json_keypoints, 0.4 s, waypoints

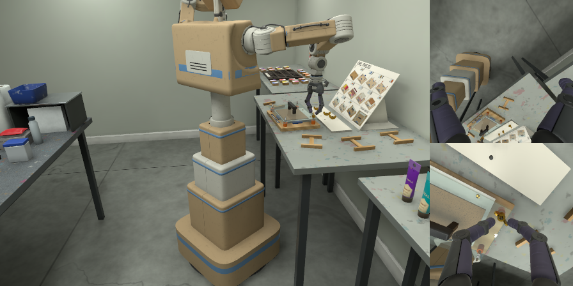R 324 -333 910, 0 0 -100, -16 -99 0, 22, tips 0 -19 146, 0 19 147. L 390 429 1130, 0 0 -100, 98 18 0, 126, tips 0 101 126, 0 -103 129. Base. Camera -983 -1182 1412, 57 72 -40, 77 -64 -6
{"right": {"points": [324.5, -333.6, 1029.7, 327.5, -313.0, 909.7, 320.8, -354.0, 909.7], "thumb": [0.0, -19.3, 146.2], "index": [0.0, 18.9, 146.7]}, "left": {"points": [390.7, 428.8, 1250.1, 462.3, 442.1, 1130.0, 318.7, 415.4, 1130.2], "thumb": [0.0, 101.1, 126.5], "index": [0.0, -102.7, 128.7]}, "base": [0.0, 0.0, 0.000]}

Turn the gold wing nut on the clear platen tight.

{"right": {"points": [323.4, -333.5, 1012.0, 335.9, -316.6, 892.0, 311.4, -350.2, 891.9], "thumb": [0.0, -18.8, 146.1], "index": [0.0, 19.0, 146.7]}, "left": {"points": [391.2, 428.8, 1249.8, 462.8, 442.0, 1129.6, 319.1, 415.3, 1129.9], "thumb": [0.0, 101.7, 125.9], "index": [0.0, -102.6, 128.8]}}
